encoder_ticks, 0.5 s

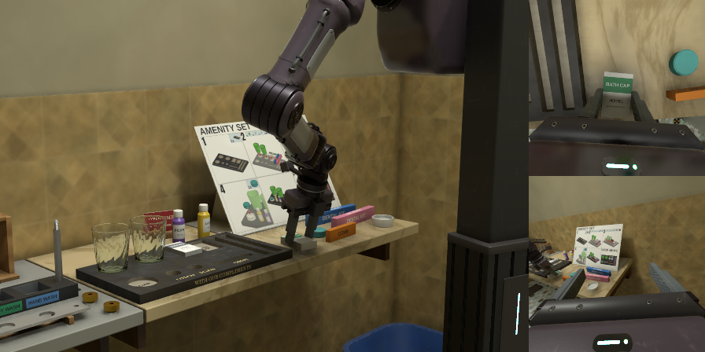R joints -27 80 -45 82 65 52 -95, 358 -407 1039, 70 71 -7, 71 -70 -3, 110. L joints -13 41 -40 109 -9 -61 -109, 325 184 831, 29 5 -95, 16 -99 0, 47. Torso joints 901. Base. Camera -1122 1030 1290, 87 -45 -18, -46 -89 0
1740,2961,1538,2978,2786,2640,970,110,1897,2517,1590,3283,1941,1351,812,47,901,0,0,2048

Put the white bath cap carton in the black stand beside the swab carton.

1741,2960,1538,2978,2785,2640,970,110,1797,2506,1881,3321,1675,1375,897,45,901,0,0,2048
